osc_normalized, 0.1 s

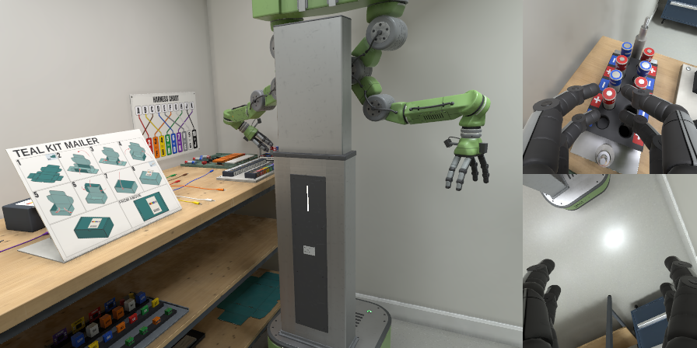R 40 -478 37, 0 0 -100, 89 -46 0, 126, tips 18 -74 147, 18 74 147, -18 74 147, -18 -74 147. L 348 482 74, 37 -66 -66, -88 -48 -1, 24, tips 18 20 146, 18 -20 147, -18 -20 147, -18 20 147. Base. Camera -1335 -569 370, 82 54 -22, 54 -84 -5

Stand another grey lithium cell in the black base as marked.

[0.000, 0.000, 0.000, 0.000, 0.000, 0.000, -1.00, 0.000, 0.000, 0.000, 0.000, 0.000, 0.000, 0.000, 0.000, 0.000, 0.000, 0.000, 0.000, -0.015, 0.028, 0.089, 0.031, 0.012, -0.006, 0.62, 0.000, 0.000, 0.000, 0.000, 0.000, 0.000, 0.000, 0.009, -0.001, 0.000, 0.000, 0.000, 0.000, 0.000, 0.000]
